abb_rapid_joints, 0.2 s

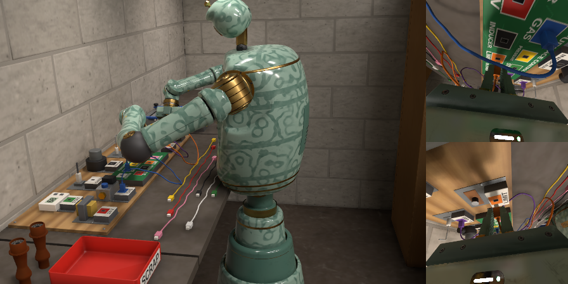R joints 72 70 -82 107 128 -69 -43, 425 -256 80, 2 57 -82, -100 3 0, 15. L joints 68 29 -77 105 97 -73 -1, 429 -17 79, 1 -57 -82, 100 -1 2, 15. Torso joints 364. Base. Camera -165 1532 641, 20 -93 -31, -98 -20 -4
T_ROB_R: MoveAbsJ [72.1,69.8,-82.2,106.9,128.1,-69.2,-43.5], vmax, fine, tool0;
T_ROB_R: g_MoveTo 14.8;
T_ROB_L: MoveAbsJ [67.9,28.9,-76.8,104.9,97.3,-72.7,-0.6], vmax, fine, tool0;
T_ROB_L: g_MoveTo 14.7;
Set_torso [364.0];
Set_base [0.0,0.0,0.0];

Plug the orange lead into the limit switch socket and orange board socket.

T_ROB_R: MoveAbsJ [71.8,69.7,-82.2,106.7,127.9,-68.9,-43.8], vmax, fine, tool0;
T_ROB_R: g_MoveTo 0.0;
T_ROB_L: MoveAbsJ [67.7,28.8,-76.9,104.9,97.1,-72.6,-0.8], vmax, fine, tool0;
T_ROB_L: g_MoveTo 0.0;
Set_base [0.0,-0.1,0.0];
